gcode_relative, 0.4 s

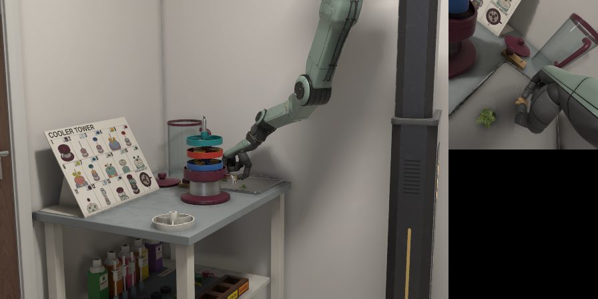R 558 -356 21, 0 0 -100, 99 -13 0, 6, tips 22 37 129, 24 71 131, 8 52 83, -14 49 73. Camera -238 1842 548, 35 -92 -17, -93 -36 -1

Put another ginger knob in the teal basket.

G91 G1 X15.2 Y41.3 Z69.1 A0.3 B-0.3 C12.6 S2.3
M100 (middle) 0.0 1.2 -1.0
M100 (ring) 0.0 1.3 -1.0
